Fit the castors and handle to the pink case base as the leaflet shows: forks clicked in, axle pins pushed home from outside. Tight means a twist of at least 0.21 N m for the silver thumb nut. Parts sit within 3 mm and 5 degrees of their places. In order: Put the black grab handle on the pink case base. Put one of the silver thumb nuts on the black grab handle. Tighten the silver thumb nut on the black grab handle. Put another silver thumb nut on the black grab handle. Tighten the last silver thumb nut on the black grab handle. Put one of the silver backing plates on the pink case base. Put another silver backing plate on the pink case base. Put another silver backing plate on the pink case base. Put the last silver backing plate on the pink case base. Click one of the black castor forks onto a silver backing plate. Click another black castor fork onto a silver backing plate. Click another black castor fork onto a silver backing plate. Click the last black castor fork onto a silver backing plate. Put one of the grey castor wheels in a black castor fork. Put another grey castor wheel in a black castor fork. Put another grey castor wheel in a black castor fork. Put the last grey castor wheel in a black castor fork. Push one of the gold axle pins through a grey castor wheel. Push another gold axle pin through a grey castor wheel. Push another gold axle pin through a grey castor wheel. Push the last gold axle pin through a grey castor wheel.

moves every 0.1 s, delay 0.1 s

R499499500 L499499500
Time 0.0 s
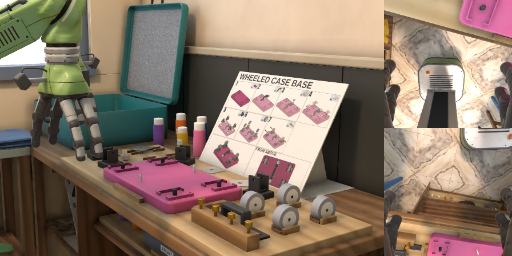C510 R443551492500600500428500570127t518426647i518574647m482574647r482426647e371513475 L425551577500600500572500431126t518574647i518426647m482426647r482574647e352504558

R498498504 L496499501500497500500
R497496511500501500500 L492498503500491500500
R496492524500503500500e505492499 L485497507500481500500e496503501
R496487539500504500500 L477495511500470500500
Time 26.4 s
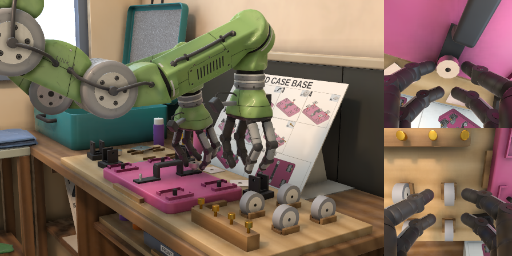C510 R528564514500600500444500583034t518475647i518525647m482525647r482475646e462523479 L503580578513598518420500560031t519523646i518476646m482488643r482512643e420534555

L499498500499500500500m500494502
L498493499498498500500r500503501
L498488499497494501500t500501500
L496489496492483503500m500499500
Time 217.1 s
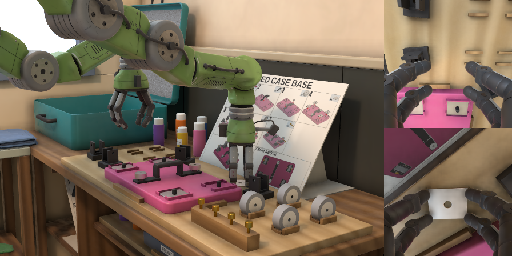C510 R529589572500600500496500400044t518470647i518529647m482529646r482471646e480506516 L457564624500600500584500554043t519529647i518471647m482471647r482529647e405523571

L500499499
Rt500501500i500499499
Rt500505500i500495499m500496500r500504500
Ri500495500
Rt500505500m500496500
R499501498t500505500i500501500m500499500r500499500
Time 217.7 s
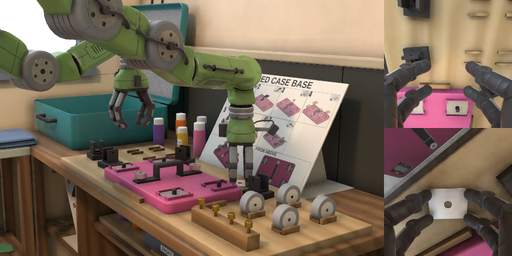C510 R529589572500600500496500400038t518474647i518528646m482528646r482472646e480506516 L457564624500600500584500554043t519529647i518471647m482471647r482529647e405523571

Rt500501500i500498500m500498500r500502500
Rt500504498i500493498m500493498r500507498
Rt500505498i500490498m500491498r500509498
hold
R499500498
R499497498
R498491496500502500500
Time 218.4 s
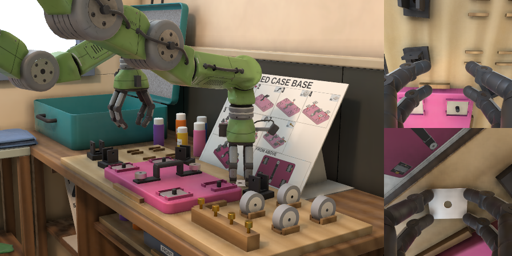C510 R529589572500600500496500400037t518475646i518527647m482527646r482472646e480506516 L457564624500600500584500554043t519529647i518471647m482471647r482529647e405523571

R496482492500506500500
R491477483500516500500
R485476473500526500500
R480480463500536500500
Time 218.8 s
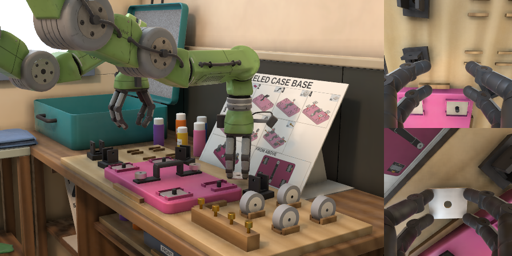C510 R527582568500600500481500402037t518475646i518527647m482527646r482472646e476510511 L457564624500600500584500554043t519529647i518471647m482471647r482529647e405523571

R477486456499544500500
R477493456499545501500
R479497460499541501500
R484500471499530501500
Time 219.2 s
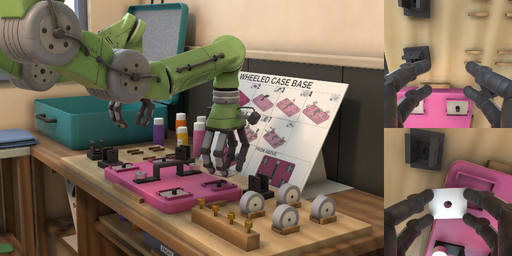C510 R518577551501600501430501429037t518475646i518527647m482527646r482472646e465519497 L457564623500600500584500554043t519529647i518471647m482471647r482529647e405523571

R491502483499517501500
R496502492499508501500
hold
hold
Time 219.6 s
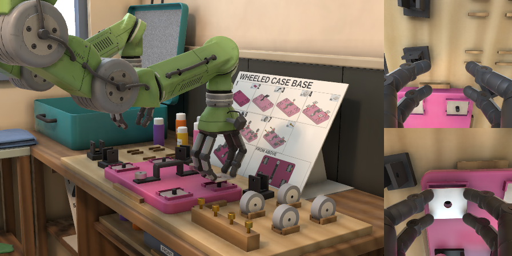C510 R515577545500600500415500447037t518475646i518527647m482527646r482472646e460523490 L457564624500600500584500554043t519529647i518471647m482471647r482529647e405523571

hold
R499501499499500500500
R499502500
R499503500
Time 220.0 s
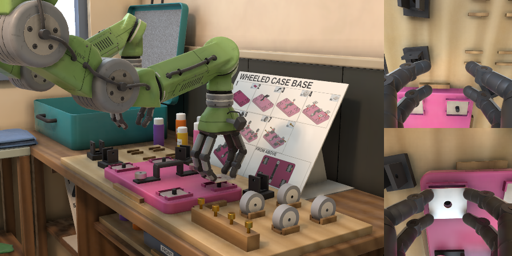C510 R515578545500600499415500447037t518475646i518527647m482527646r482472646e461523490 L457564623500600500584500554043t519529647i518471647m482471647r482529647e405523571

R499503500
R500504499
R500503499
R500503499
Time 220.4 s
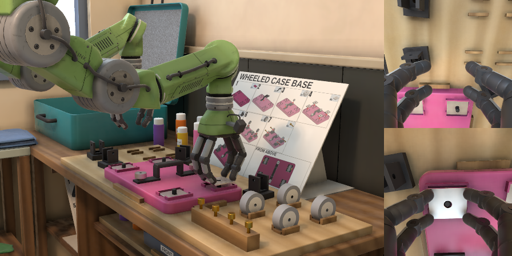C510 R515580545500600499415499447037t518475646i518527647m482527646r482472646e461523491 L457564624500600500584500554043t519529647i518471647m482471647r482529647e405523571

R499502499
R499501499
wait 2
Rt500505499i500492498m500492498r500508498
Rt500501499i500496499m500496499r500504499
Rt500497500i500501500m500501500r500501500
Rt500496500i500502500m500502500r500499500
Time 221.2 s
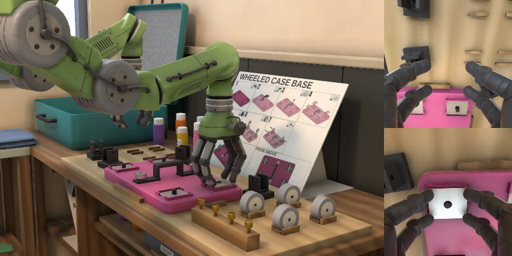C510 R515580545500600499415499447037t518475646i518527647m482527646r482472646e461524491 L457564624500600500584500554043t519529647i518471647m482471647r482529647e405523571

Rr500498500
hold
Rr500499500
hold
